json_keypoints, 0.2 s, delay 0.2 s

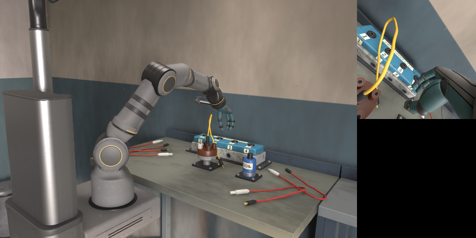R 603 -74 179, 0 -9 -100, 99 -16 1, 28, tips 12 19 104, 18 59 105, 3 59 106. Base. Camera -480 -706 463, 76 62 -19, 64 -77 1
{"arm": {"points": [603.3, -63.4, 298.3, 579.8, -70.3, 178.4, 626.8, -77.7, 179.1], "thumb": [12.5, 19.0, 104.3], "index": [17.9, 59.0, 105.1], "middle": [3.3, 59.4, 105.5]}, "base": [0.0, 0.0, 0.000]}

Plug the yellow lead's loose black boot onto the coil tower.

{"arm": {"points": [619.3, -123.9, 231.5, 589.5, -87.8, 118.4, 635.0, -99.8, 112.6], "thumb": [12.7, 19.3, 105.1], "index": [17.8, 59.5, 105.9], "middle": [3.0, 59.7, 105.5]}, "base": [0.0, -0.1, 0.000]}
